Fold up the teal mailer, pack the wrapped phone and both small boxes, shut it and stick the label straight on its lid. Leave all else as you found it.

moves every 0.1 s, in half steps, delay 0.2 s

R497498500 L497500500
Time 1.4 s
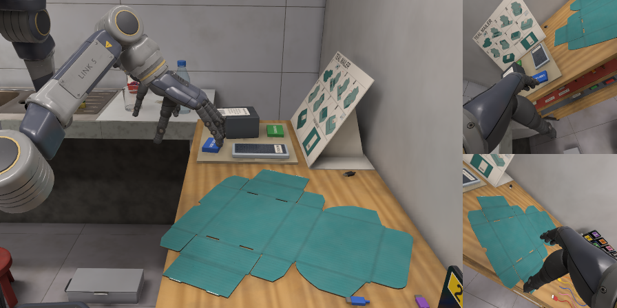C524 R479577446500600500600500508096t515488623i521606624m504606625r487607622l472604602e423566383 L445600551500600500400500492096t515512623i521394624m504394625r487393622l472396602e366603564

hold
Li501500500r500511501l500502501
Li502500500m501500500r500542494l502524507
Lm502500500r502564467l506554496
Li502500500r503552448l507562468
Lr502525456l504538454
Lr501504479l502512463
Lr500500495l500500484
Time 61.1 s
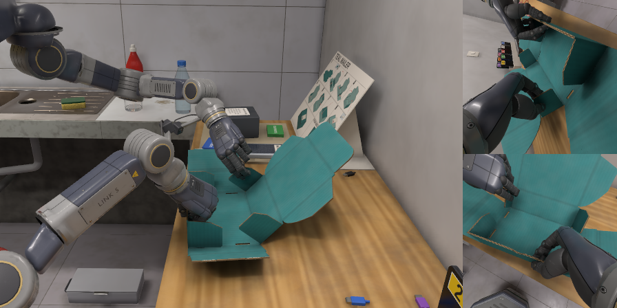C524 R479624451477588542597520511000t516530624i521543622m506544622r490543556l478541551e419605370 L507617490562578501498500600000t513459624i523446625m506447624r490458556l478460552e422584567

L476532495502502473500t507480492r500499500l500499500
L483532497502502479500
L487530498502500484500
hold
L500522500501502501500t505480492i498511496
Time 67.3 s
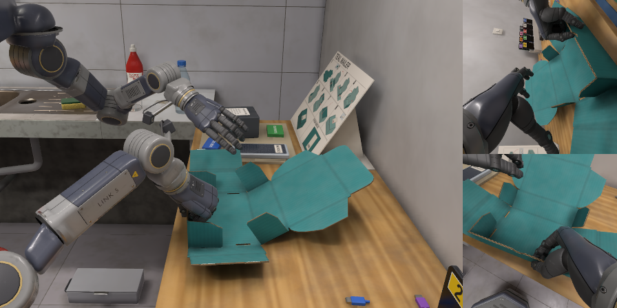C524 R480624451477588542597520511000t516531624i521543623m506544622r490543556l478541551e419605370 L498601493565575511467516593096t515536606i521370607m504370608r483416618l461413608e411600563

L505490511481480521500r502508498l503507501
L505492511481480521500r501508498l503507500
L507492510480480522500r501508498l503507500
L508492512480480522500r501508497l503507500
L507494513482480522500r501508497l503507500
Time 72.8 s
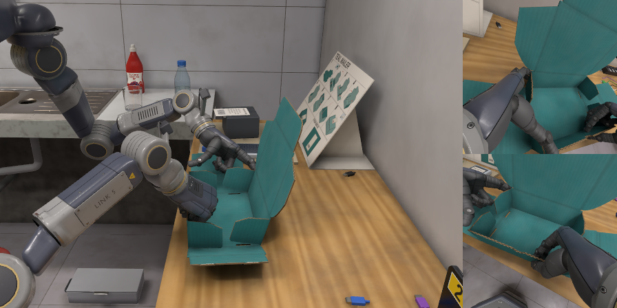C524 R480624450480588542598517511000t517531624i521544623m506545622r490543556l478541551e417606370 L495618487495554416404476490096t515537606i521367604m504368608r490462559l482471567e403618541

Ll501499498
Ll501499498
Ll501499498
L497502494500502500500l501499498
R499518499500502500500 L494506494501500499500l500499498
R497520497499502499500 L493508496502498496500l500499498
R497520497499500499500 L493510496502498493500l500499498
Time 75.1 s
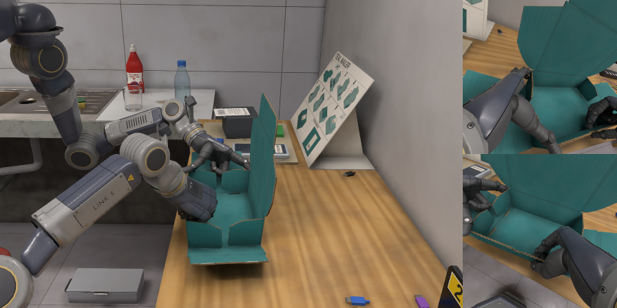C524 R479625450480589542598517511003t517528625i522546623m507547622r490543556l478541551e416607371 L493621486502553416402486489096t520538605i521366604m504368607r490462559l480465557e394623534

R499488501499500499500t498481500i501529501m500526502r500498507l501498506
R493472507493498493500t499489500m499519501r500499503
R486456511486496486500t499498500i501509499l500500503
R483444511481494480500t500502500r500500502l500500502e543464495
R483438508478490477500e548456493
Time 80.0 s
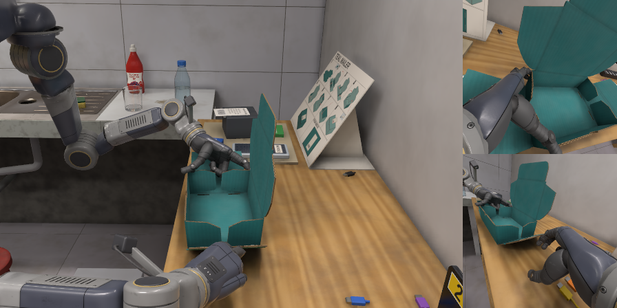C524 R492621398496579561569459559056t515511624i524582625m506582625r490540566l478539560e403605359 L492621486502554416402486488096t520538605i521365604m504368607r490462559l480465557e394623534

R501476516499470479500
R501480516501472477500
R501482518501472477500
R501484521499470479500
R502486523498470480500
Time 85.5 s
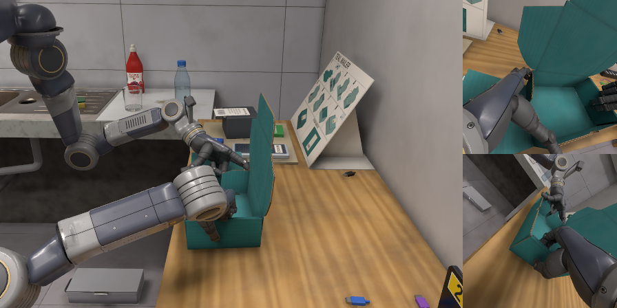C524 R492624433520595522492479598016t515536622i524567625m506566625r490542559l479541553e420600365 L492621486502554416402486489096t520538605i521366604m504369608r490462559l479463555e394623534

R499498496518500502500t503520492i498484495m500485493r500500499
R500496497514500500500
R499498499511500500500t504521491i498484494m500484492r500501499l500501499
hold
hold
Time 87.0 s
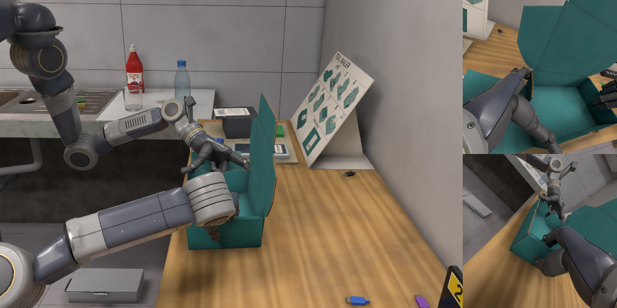C524 R493624432513597523493478597004t515540622i523559625m506560624r490542553l478542551e424597365 L492621486503554416402486488096t520538605i520366604m504368608r490462559l479462555e394623534

R498516510464498518500t504526488i498485494m498484492
R497520506476500512500t504528487m498487494
R496522501489500505500
hold
R496522498496500504500
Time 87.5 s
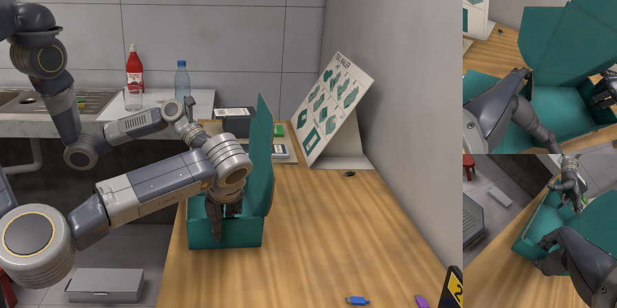C524 R493624434502600496493504600003t515538624i524556624m506556623r490543555l478542551e436586368 L492621486503554416402486488096t520538605i520366604m504369608r490462559l479462555e393623534

hold
hold
R496528498t503527488i497489496m500491496
R496534498t502520492i498492497m500494498
R496538498t502516494i499495498m500496499
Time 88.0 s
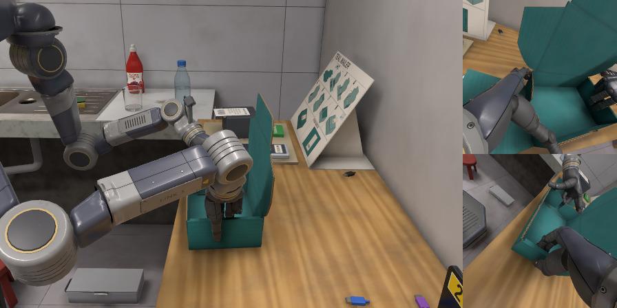C524 R493624434502600494493506600003t515538624i524556624m505556623r490543555l478542551e436585368 L492621486503554416402486488096t520538605i520366604m504369608r490462559l479462555e394623534

R496540498t501513496i500496499m500497500
R496540498t501511497i500498500m500499501
Rt501510497
Rt501510497i499500500m500501500
Rt501510497m500501500
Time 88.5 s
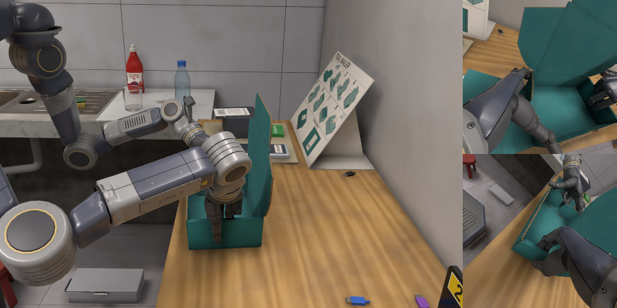C524 R493625434503600494493506600005t515535624i523555624m506556623r490543553l478542551e436586369 L492621486503554416402486488096t520538605i520366605m504369608r490462559l479462555e394623534

Rt501509497
Rt501509498r499500504
Rt501512497i500499500m500499500r499500505l501499501 L501504499
R497530494t502522493i500495498m500495498r500499506l501499502 L504498502
R497524497t504532486i499489495m500490495r500500505 L507488510
R499520499t504533485i498489495m500490495r500500504l501500500 L505482537
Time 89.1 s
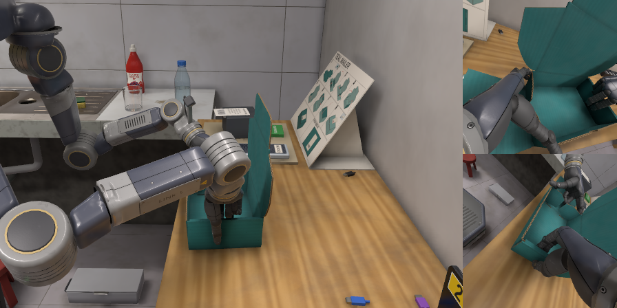C524 R493625434504600493492507599007t515534625i523555624m506556623r490543553l478542551e436586369 L492621487503554416402486488096t520538605i520367605m504369608r490462559l479462555e394623534

R499516501t504533484i498489495m499490495l500501499 L498476562501502499500
Rr500500503 L490464579506504494500
L484450587514508489500e505482545
L478442587522512485500e507474554
L474440580523514484500e509472553
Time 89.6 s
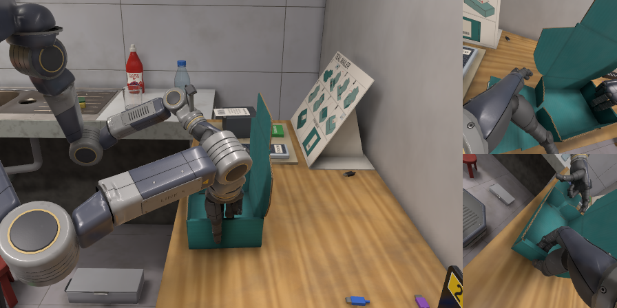C524 R493625434503600493492507599004t515536624i524554624m506554623r490543553l478542552e436586369 L492615498502556417401488489096t515537606i520369606m504369608r490462559l479462555e395621539

L477450563520512486500
L485464545514508489500
L492482521509504495500
L497494506
hold
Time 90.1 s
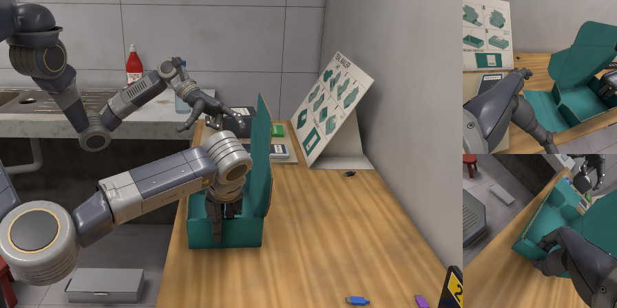C524 R493625435503600493492507599004t515536624i524554624m505554623r490543553l478542552e436586369 L486602518503570428400503498096t515537606i520369606m504369608r490462559l479462555e397615551

hold
Li500501501
Lt500495505i501507507m500504503
Lt503487512i503512511m501511510r500500502
Lt502481514i504521515m502515512r500499503l500500501
Lt501482511i503520512m502516512r500498506l500500502
Ri497488495r499500502 Lt499487506m501515508l500499504
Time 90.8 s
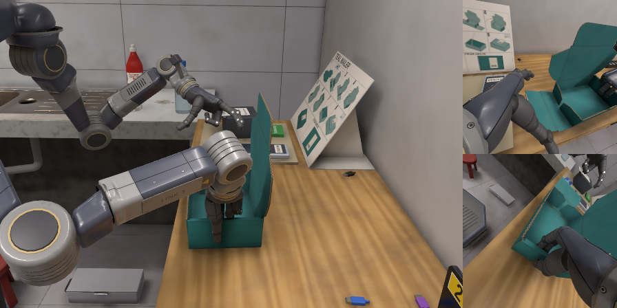C524 R493625435503600493492507599004t515536624i524554624m505554623r490543553l478542552e436586369 L486601519503571429400503499096t515535609i520372610m504371610r490462559l479462555e397614552

L500500500m501510505
hold
Lt499498501r500499501
L498502504501502499500t499489502i500511501m500509500l500500501
L497506511503502497500t499485502i500515501m500512500
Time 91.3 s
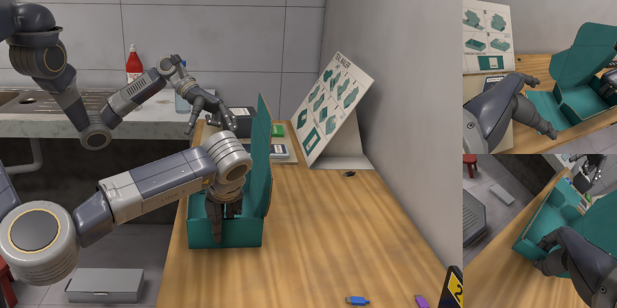C524 R493625435503600493492507599004t515536624i523554624m505554623r490543553l478542552e436586369 L486601519503571429400503499096t516513623i524394624m506393625r490460565l479461559e397614552

L492510518504502496500t500486501i500513500m500512500
L491514522507504496500i500511500m500512500
L491514525509506495500i500505500m500512500
L489514527509504495500i500506500m500506500
L489516527509504495500t500499498i500504500m500505500
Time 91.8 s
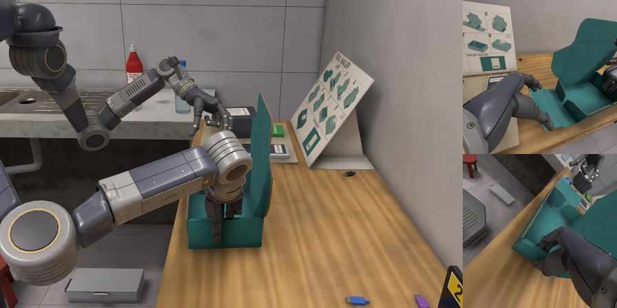C524 R493625435503600493492507599004t515536624i523554624m505554623r490543553l478542552e436586369 L485603522504572431400506501077t515499625i524409625m507406625r490460566l479461560e395615551

L491518525509504495500t500496499i500501500m500501500
L491518522506504494500t500493500i500504500m500506499l500500499
L491520520504504496500t500498500i500501500m500502500l500499500
L494524517506502497500t500494500i500503500m500503500
L497528511t500484499i499507500m500507500r500500498l500499498
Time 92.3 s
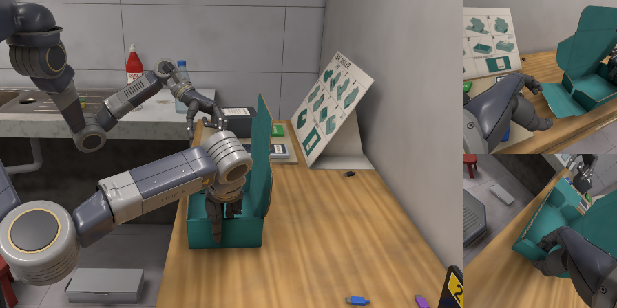C524 R493625435503600493492507599004t515536624i523554624m505554623r490543553l478542552e436586369 L482608530505577437401511506061t515492624i524416625m506417625r490460566l479461560e392616550

Rt503533485i497487494 L498528507t500497500i500501500m500501500r499500500l501500500
L498522504t500503500i500498500m500497500r500500501l500501500
L499514501
hold
Li500499500
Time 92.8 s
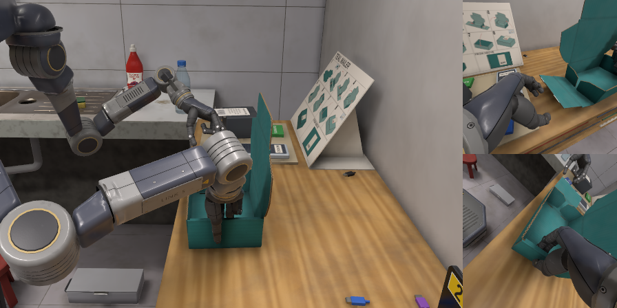C524 R493625435503600493492507599004t515536624i522554624m505554623r490543553l478542552e436586369 L481615533505579439401512507050t515485624i523420625m506420625r490460565l479461559e390618548

hold
hold
L506514494500508494500e498498504
L510532490500516489500
L510542482502518487500
L511542471502516490500
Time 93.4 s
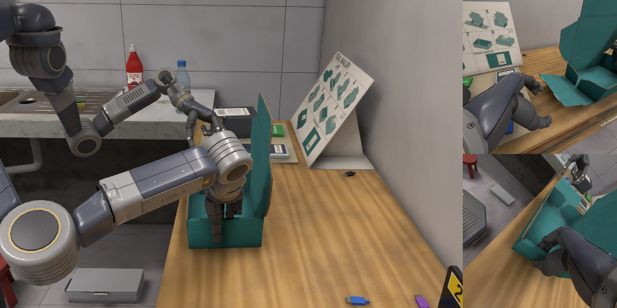C524 R493625435502600493492507599004t515535624i522554624m505554623r490543553l478542552e437585369 L482617533505579439401514510056t515489624i524418625m506417625r490460566l478461559e389618547

L508530468500510494500
L504516472500504497500
L500494480502508493500
L499478487503516486500
L497474491502524482500
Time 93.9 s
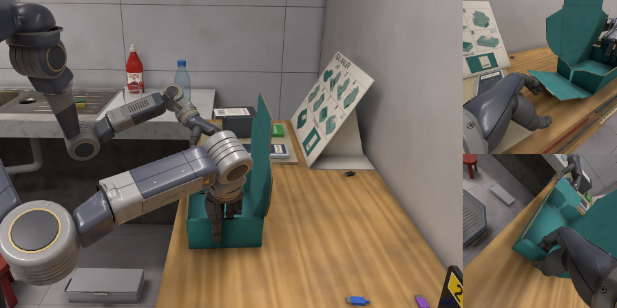C524 R493625435502600493492507599004t515535624i522554624m505554623r490543553l478542552e436585369 L484625527504579438404521521056t515489624i524418625m506417625r490460566l478461559e389620544

Rt502532485 L499476493502528479500
L502478493503528477500
L500480492503528480500
L500482492503528480500
L500482492502528479500
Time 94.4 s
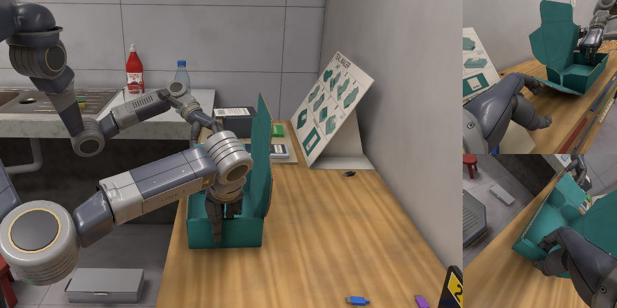C524 R493625435502600493492507599004t515535624i522554624m505554623r490543553l478542552e436586369 L484619524504580440416536541056t515489624i523418625m506417625r490460566l478461559e393617547

L502484490502528479500
L502486490503530477500
L503486489505530479500e526478522
L505488487503528480500
L503490486503528480500
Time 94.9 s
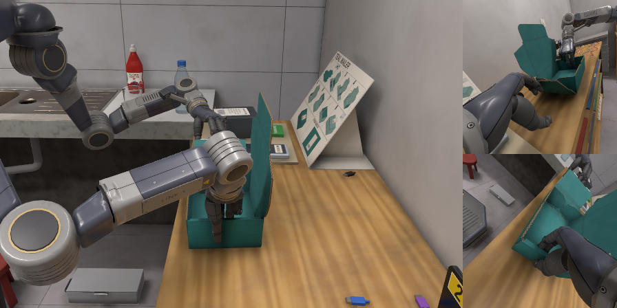C524 R493625435502600493493507599004t515535624i522554624m505554623r490543553l478542552e436586369 L484615521504581441440549563056t515489624i523418625m506417625r490460566l478461559e400613552

L505488485502530479500
L508490482502530479500
L510490482503528480500
L510490479503528480500
L511490473503528480500m500500501
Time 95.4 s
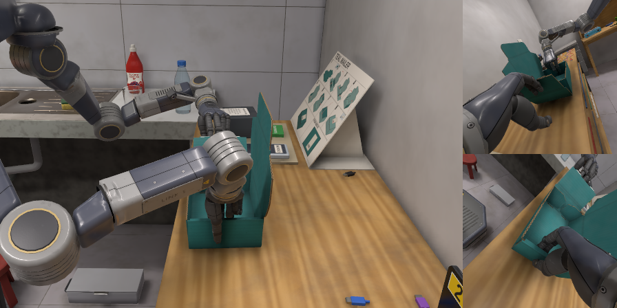C524 R493625435502600493493507599004t515535624i522554624m505554623r490543553l478542552e436586369 L486612517504581442470556577056t515489624i523418625m506417625r490460566l478461559e408608555

L509488461505520487500
L507486446506510494500
L504490438504504496500e513500490
L503496434e507504487
L503504436497500500500
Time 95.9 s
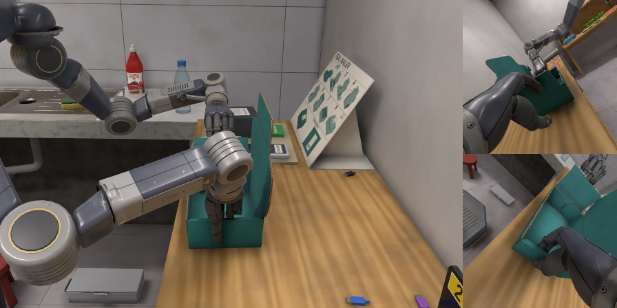C524 R493625435502600493493507599004t515535624i522554624m505554623r490543553l478542552e436586369 L488609510504583444493556583056t515489624i523418625m506418626r490460566l478461559e417604554

L503514439493500501500
L503530445490500501500m500499499
L503542453489500500500
L501544469490500498500i500497500m500497500
L500536483490500498500i500499500m500497501
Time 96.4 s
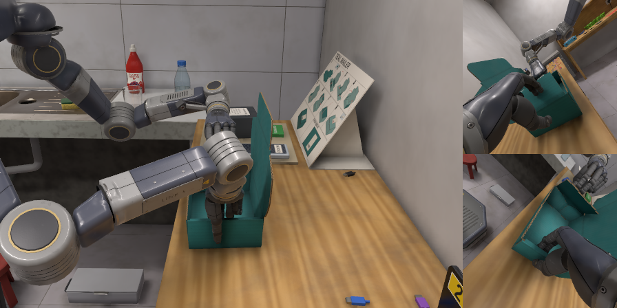C524 R493625435502600493493507599004t515535624i522554624m505554623r490543553l478542552e436585369 L489611492504581442495559581054t515489624i523420625m506420625r490460566l478461559e418607549

L500522494m500498501
hold
L500502500
hold
Lt500496500m500499500
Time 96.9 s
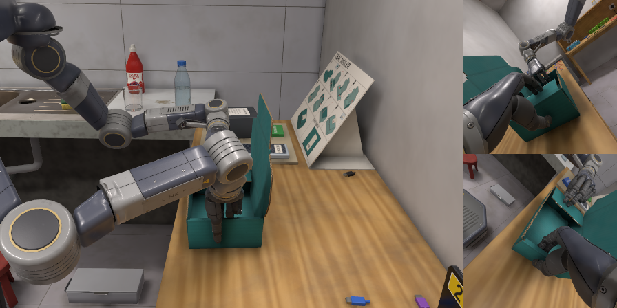C524 R493625435502600493492508599004t515535624i522554624m505554623r490543553l478542552e437585369 L490618488504577436496564576057t515489624i523417625m506416625r490460566l478461559e416610545

L500504494511498497500t500488500m500499500
L502510490523496495500m500501500
L502510490530494494500t500496500i500503500m500503500e502492514
Rt501532485 L500510489533494494500t500497499i500505500m500504500r500500498l501499499
L499510490536496494500t499496499i500507500m500505500l501499498
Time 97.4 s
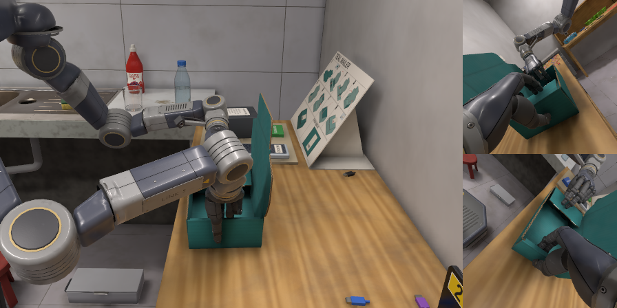C524 R493625435502600493492508599004t515535624i522554624m505554623r490543553l478542552e437585369 L490620487507583445495556583051t516483625i524417625m506416625r490460566l478461559e416610546

L499512493538496494500t499495499m500504499r500500497
L499512493538496494500t500495500m500504500
L497510494537498492500t500495500i500503500m500503500l500500499
L499510496536498494500i500504500m500503500
L499510496533498494500t500495500i500505500m500503500
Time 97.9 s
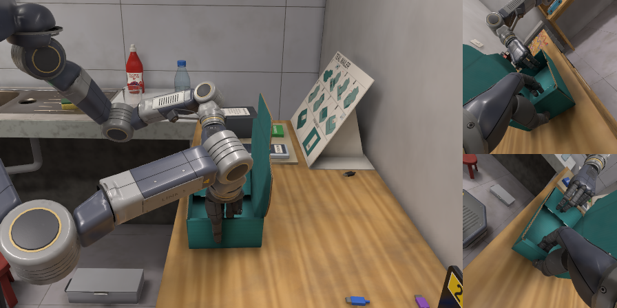C524 R493625435502600493492508599004t515535624i522554624m505554623r490543553l478542552e437585369 L490622487514596476494525597042t515479624i524423625m506422625r491460563l479460557e418607549

L499508496527500496500m500503500
L499508496521500499500t500495499i500504500m500503500
L500506497513500502500t500493499i500504500m500503500
Lt500492498i500504499m500504499r499499499
Lt501491498i499504499m500504499l500500499
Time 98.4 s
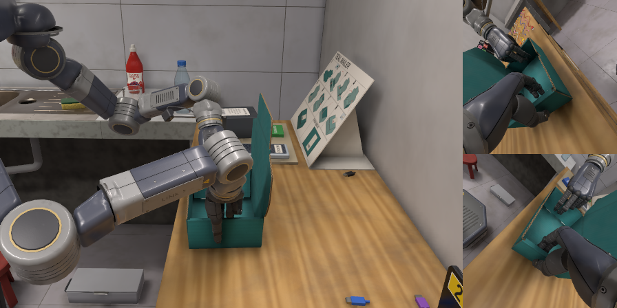C524 R493625435502600493492508599004t515535624i522554624m505554623r490543553l478542552e437585369 L490624487518598500494501600034t515476624i524428625m506427625r491460563l479460557e423603550

Lt501490498i499505499m500504499r500499498
Lt501489498l500500498
Lt501488497i500506499m500503499r500500498l500499498
Lt501487497i500506499m500503499r500500498
Lt501486497i500507499m500504499r500499498l500499498
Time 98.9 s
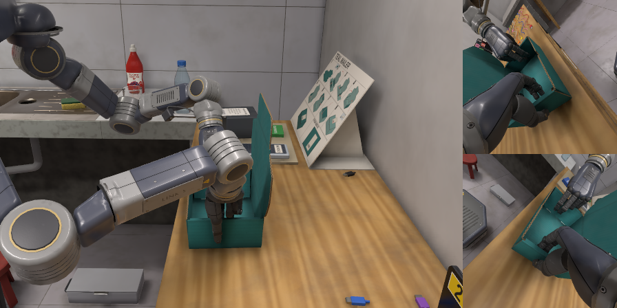C524 R493625435502600493492508599004t515535624i522554624m505554623r490543553l478542552e437585369 L490624487517598501494500600029t515474624i523430625m506431624r490459561l478460555e423602550

L499500499t501485496i499507499m500504499e500496506
L499500501t501483496i499507499m500504499
L499500501497500500500t502482495i499507498m500504499l501500500
L497500503496500498500t502483495i499508498m500505499
L498500504492500497500t502482495i499509498m500506499
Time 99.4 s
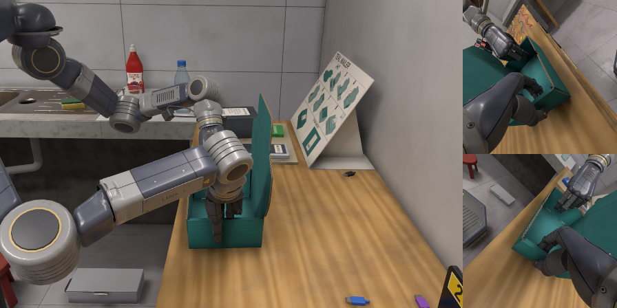C524 R493625435502600493492508599004t515535624i522554624m505554623r490543553l478542552e437585369 L490624488517598501494500600021t515470623i523433625m506434623r490458559l478459553e423601551

L497498506487500495500t502482494i499509498m500507498
L498498507482500495500t502482494i499511497m499508497r499500499
L498498507479500495500t502481493i499513496m499510496
L498500507478500494500t503481493m499511496l500500499
L498500507478500494500t503480493i498514496r500500499
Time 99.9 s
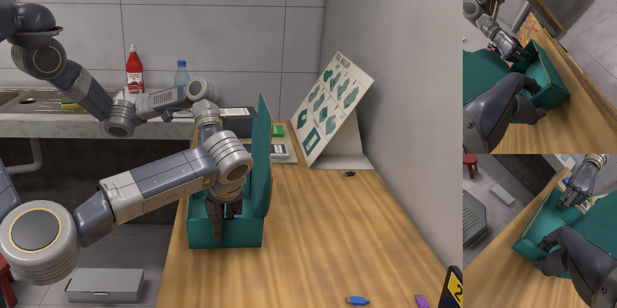C524 R493625435502600493492507599003t515535624i522554624m505554623r490543553l478542552e437585369 L490624489521597490494512599017t515466623i524434625m506435624r490458559l479459553e418605552

L500498506476500495500i498515496m500513495
L498498504476500498500t503480493i497516495m499515494r500499499
L498498504477500499500t504479492i498517494m499515493
L498498504480500500500
L500498503484500498500t505478491m500515492r500500499l500499499
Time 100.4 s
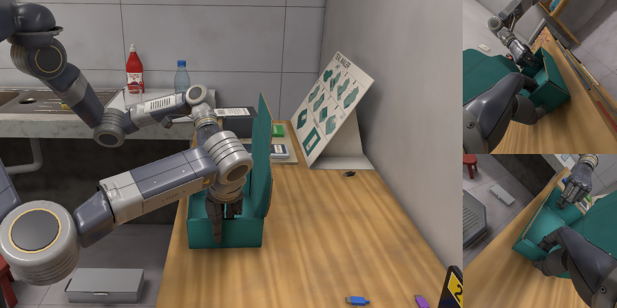C524 R493625435502600493493507599003t514535624i522554624m505554623r490543553l478542552e436585369 L490624490525592470494533594014t514463622i523435625m506434625r490457557l478459552e411611549

L500500500489500500500
L499500499t504479492i497512496m499514494
hold
hold
hold
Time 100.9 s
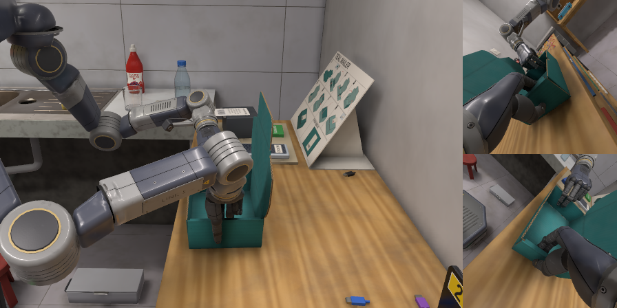C524 R493625434502600493493507599003t514535624i522554624m505554623r490543553l478542552e436586369 L490623491525588461495542591005t514460622i523441624m506439624r490457557l478458551e408613547

L502500493511502506500
L503500492525504512500
L503504489531506515500e549460522
L503510486532504516500t506477490i499513495m500515492r500499500
L503510486533504521500
L502508487535504522500t505475489i499513495
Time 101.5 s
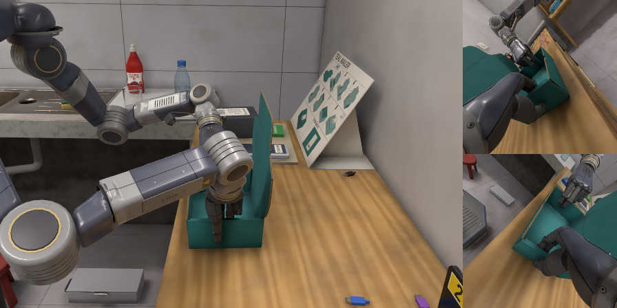C524 R493625435502600493493507599004t514535624i522554624m505554623r490543553l478542552e436585369 L490623491519595473495528596005t514460622i522441624m505440624r490458555l478458551e414608550

L500512489535502522500
L500514492532500519500t505472487i498511496m501511494
L499518493521500513500
L499522496511500509500m501509496
Rt500532485m500492496 Lt504471486m500508497
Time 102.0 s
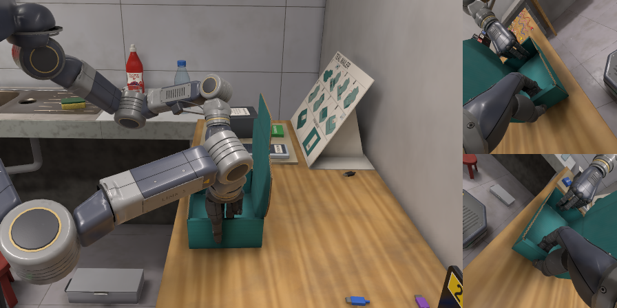C524 R493625435502600493493508599004t514535624i522554624m505554623r490543554l478542552e437585369 L490624490503600502494498600004t515463624i523444624m505444622r490457555l478458551e428597551

hold
L497522497503500503500
hold
hold
L497526497t504473488i499509496m499507498
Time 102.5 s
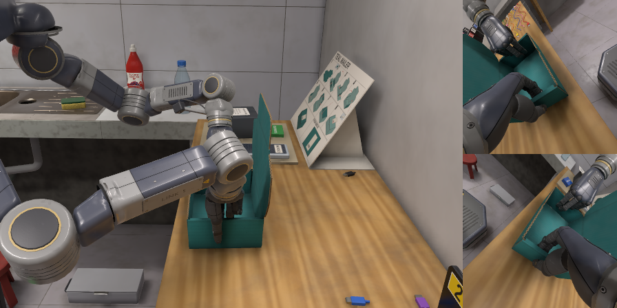C524 R493625435502600493493508599004t514535624i522554624m506554623r489543554l478542552e437585369 L490624490502600506494494600004t515463624i522444624m506444622r490457555l478458551e430595550

L497532497t503480492i500506498m499504500
L497536497t502484494i500503499m500501500
L496538498t502487496i500501500m500500501
L497538500t501489497m500499501
L497538500t501490497i500499500m500498501
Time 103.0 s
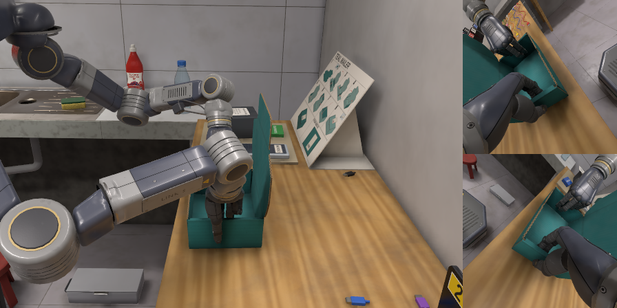C524 R493625435502600493493508599004t514535624i522554624m506554623r489543554l478542552e437585369 L490625489502600506494494600004t515464624i523445623m506444622r490457554l478458551e430596550

Lt501491498
Lt501491498i500499501m500498501
L496534501t501492498i500499501
Lr500500504
Ll501501501
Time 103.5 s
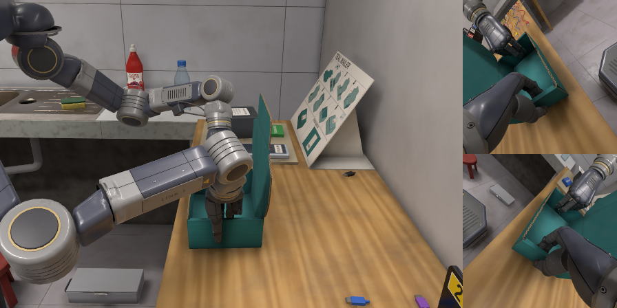C524 R493625435502600493493507599004t514535624i522554624m506554623r489543554l478542552e437585369 L491626489503600507495493600009t515466625i523444624m506442623r490457553l478458551e430596550

Lt501491498i500499500m500499500r500500505
hold
Lr499501505l500500501
hold
hold
Lr500500506l501500501
Lt501491498
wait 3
L496532504500498508500
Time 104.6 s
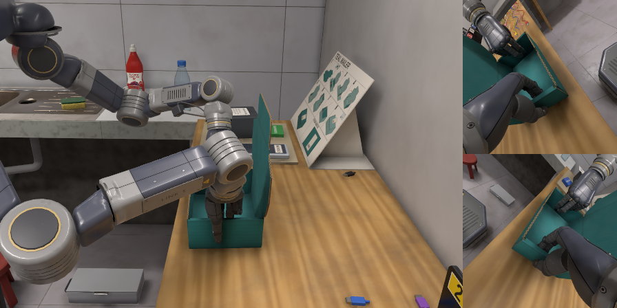C524 R493625435502600493493507599004t514535624i522554624m506554623r489543554l478542552e437585369 L490626489503600507495493600011t515468625i523442624m506441624r490458553l478459553e430596550

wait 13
Ri498486493
hold
hold
hold
hold
hold
hold
hold
hold
hold
hold
hold
L497530506
R499512499t500529488i499488495m500493497 L498524504t502487496i500502499m500502499r500501506l501500501
R499508499t499526489i499489495m500494497 L500514503t502480493i500505498m500505498r500500505l501500500
R497502500t499525490i499490495m500495497 L500506500t503478492i499506498m500506498r500500504l500500499
R501500499t499523491i499490496m500495498 L504500499t503478492r500500503
R517498495501504501500 L517498495498500504500r500500502
R531500489501506501500t499522492i499490496m500496498 L530500491498502504500i500504499l500499499e529476487
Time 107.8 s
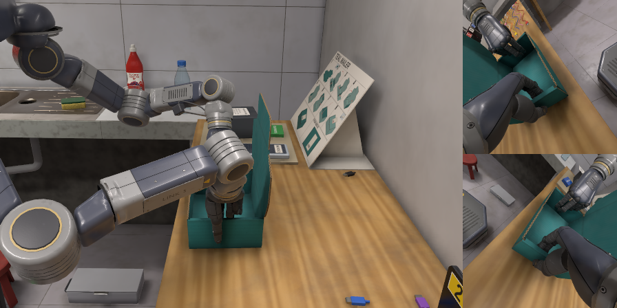C524 R493625435501600492493508599004t514535624i522554624m506554623r489543554l478542552e437585369 L490625489502600507495493600006t514466624i523446623m506445622r490457554l478459553e430596550

R540502487501506501500t499521492 L541502488500504503500e537468481
R540502487500506500500i498491496 L547502488500504503500
R524502491 L540502490499504501500i499505498
L528502492
R499502501 L513502496t502480492r499500501
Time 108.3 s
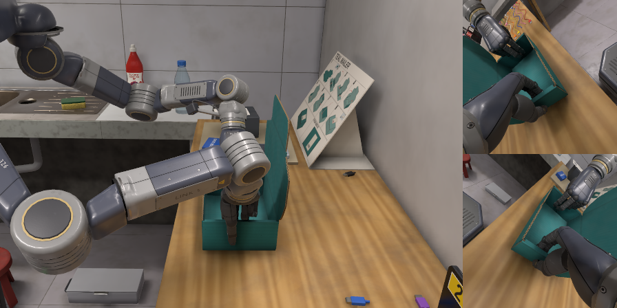C524 R502625432501600493497507600004t514535625i523554624m507555623r489543555l478542552e440582372 L499625487501600507498493600005t515465624i523445624m506445623r490457555l478458551e438590546

L503502497499500501500
hold
R497502503501500501500
hold
Li499503499 B500501499
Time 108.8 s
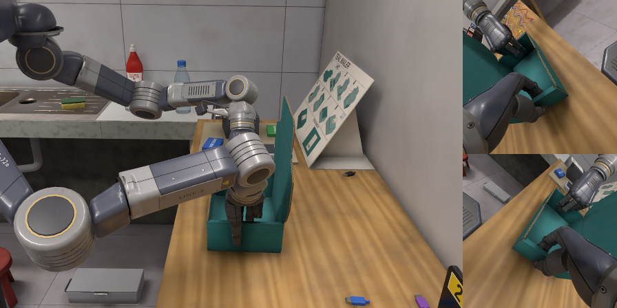C524 R503625431501600493498507600004t514535625i522555624m507555623r489543555l478542552e441582372 L503625486501600507500493600005t515466624i523446624m506445623r490456555l478458551e440588544

B500508493
Rt500520492i499491496 B500522482
Li500504498 B499537469
B499548460
B500555454
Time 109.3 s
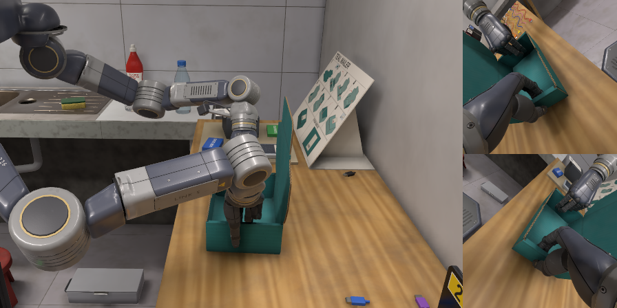C524 R502625431500600493502507600004t514535625i522554624m507554623r489543554l478542552e438582375 L505625486502600508504492600005t514465624i522446624m506445623r490456555l478458551e442588546

B501558453
B501555455
B500546461
B500534470
B500520482
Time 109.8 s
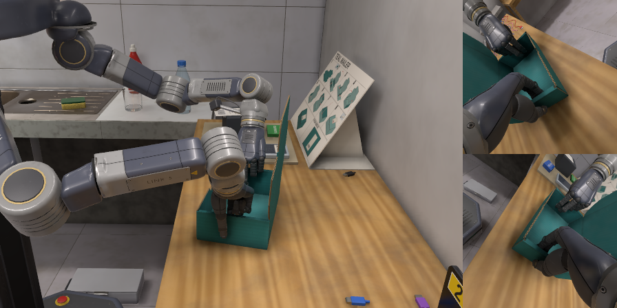C524 R497625439499600493519507598004t514535624i522554624m507554623r489543555l478542551e424582392 L508625492503600506521493598005t514466624i523446623m506445623r489456555l478458551e457588560

R496502496
hold
Li499503499
hold
hold
